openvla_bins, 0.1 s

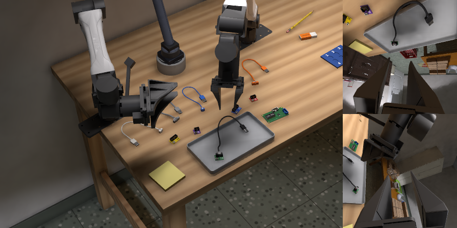R 5 -67 1546, 100 -7 2, -2 -51 -86, 41. L 163 -22 1660, -3 98 20, 99 6 -14, 38. Camera 1292, -5 -70 -71

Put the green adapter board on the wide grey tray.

128 128 128 128 128 128 139 129 128 131 129 128 128 129
